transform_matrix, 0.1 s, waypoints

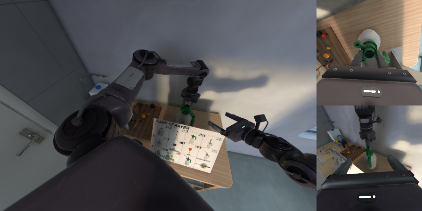R 539 80 369, 25 89 -38, 96 -27 0, 110. L 594 295 252, 1 0 -100, 19 -98 0, 42. Base. Head 48 48. Camera 110 60 810, 44 50 -75, 75 -67 0
right matrix: 0.101 0.963 0.249 0.539 0.361 -0.269 0.893 0.080 0.927 -0.001 -0.375 0.369; gripper: 0.110
left matrix: 0.982 0.191 0.009 0.594 0.191 -0.982 -0.002 0.295 0.009 0.004 -1.000 0.252; gripper: 0.042
base: 0.000 0.000 0.000
head: 0.843 0.839

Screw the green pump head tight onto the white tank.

right matrix: 0.115 0.962 0.247 0.539 0.353 -0.272 0.895 0.080 0.928 -0.016 -0.371 0.369
left matrix: 0.617 0.787 0.010 0.595 0.786 -0.618 0.010 0.296 0.014 0.002 -1.000 0.251
head: 0.840 0.839
